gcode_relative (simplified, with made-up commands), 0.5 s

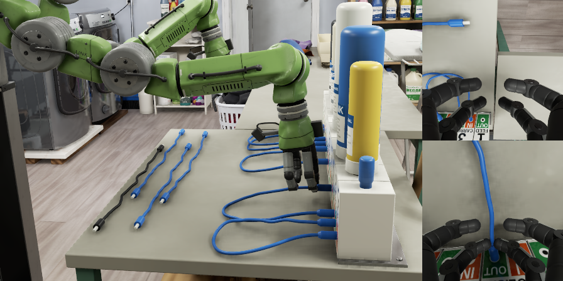R 710 -137 37, 17 -2 -99, 10 99 0, 26, tips 18 -21 130, 18 21 130, -18 8 143, -18 -10 143. L 480 398 136, 30 0 -95, 0 100 0, 26, tips 18 21 131, 18 -21 130, -18 -16 146, -18 16 146. Base. Camera 710 -1188 463, -17 94 -29, 98 17 -4

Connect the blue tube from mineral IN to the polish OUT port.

T1 G91 G1 X-7.1 Y-0.4 Z-0.7 A0.0 B-0.1 C0.0 S26.3
T2 G91 G1 X0.4 Y0.0 Z-0.2 A0.0 B-0.1 C0.0 S26.1
M100 (base) 0.2 0.0 0.0
